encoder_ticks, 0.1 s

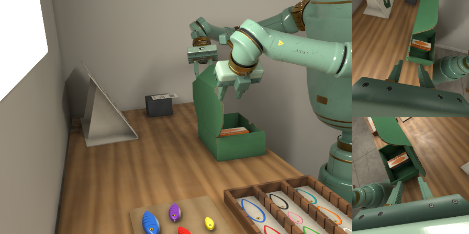R joints 69 54 -56 101 121 -86 -5, 515 -193 211, 16 58 -80, 95 -32 -4, 40. L joints 74 39 -52 73 137 -105 -30, 571 192 229, -1 -67 -74, -100 3 -1, 40. Torso joints 339. Base. Camera 939 1110 466, -22 -93 -28, -97 25 -7
2829,2658,1412,3202,3426,1075,1989,40,2894,2497,1453,2875,3607,855,1702,40,339,0,0,2048

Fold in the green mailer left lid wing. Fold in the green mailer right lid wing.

2864,2577,1439,3005,3547,965,1762,40,2901,2475,1449,2860,3590,861,1703,40,339,0,0,2048
